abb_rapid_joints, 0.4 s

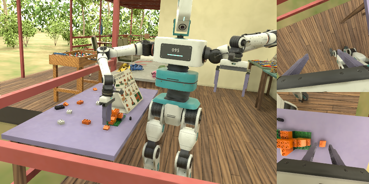R joints 78 50 -104 91 -99 67 -54, 470 -292 53, 0 0 -100, 99 14 0, 52. L joints -3 114 12 124 114 -84 36, 329 362 326, 0 0 -100, 0 -100 0, 128. Torso joints 398. Base. Camera 1623 412 618, -88 -39 -26, -42 91 7
T_ROB_R: MoveAbsJ [77.6,50.4,-103.7,91.0,-99.0,67.0,-54.5], vmax, fine, tool0;
T_ROB_R: g_MoveTo 51.8;
T_ROB_L: MoveAbsJ [-3.1,113.8,12.1,124.2,114.5,-83.5,36.0], vmax, fine, tool0;
T_ROB_L: g_MoveTo 128.0;
Set_torso [397.8];
Set_base [0.0,0.0,0.0];

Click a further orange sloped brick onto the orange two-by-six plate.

T_ROB_R: MoveAbsJ [73.8,48.2,-104.3,87.0,-100.5,63.2,-55.2], vmax, fine, tool0;
